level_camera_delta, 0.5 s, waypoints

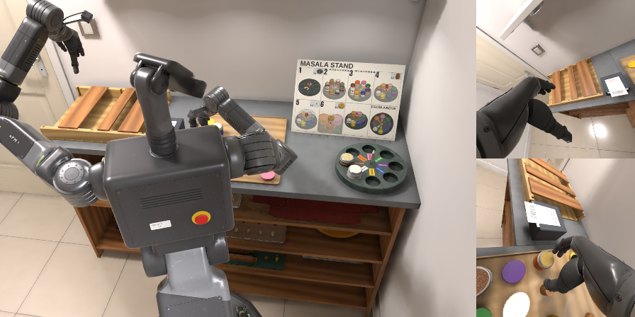R -193 965 1267, 0 100 -1, -66 0 75, 59, tips 15 10 124, 24 84 125, 7 83 125, -10 40 66, -22 39 59. L -541 589 1170, 0 100 0, 18 0 -98, 96, tips 15 12 123, 21 -106 124, 4 -106 125, -13 -107 122, -28 -104 102. Base. Camera 1053, -3 66 75, 100 5 0

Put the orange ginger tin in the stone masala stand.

R477508509501501499501t500499500i500500500r500500500l501500500 L500500499 B500500500
